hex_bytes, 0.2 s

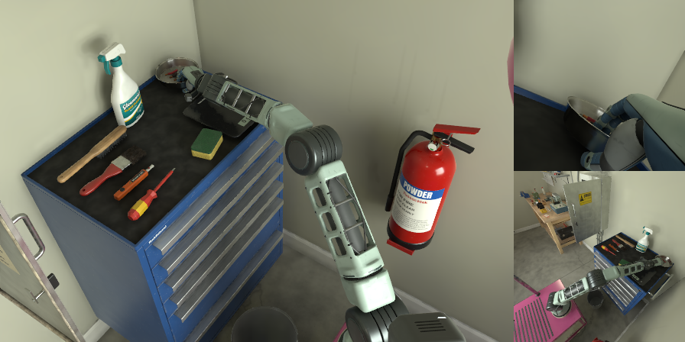R -285 1053 1404, -48 78 40, -34 -58 74, 26, tips 12 20 105, 18 58 106, 3 59 106, -10 59 102, -23 61 92. Camera 2036, -2 73 69, 100 3 0

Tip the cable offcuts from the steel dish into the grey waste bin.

80A7F87F3800800800AE6800800800800800800800800800800800800800800800
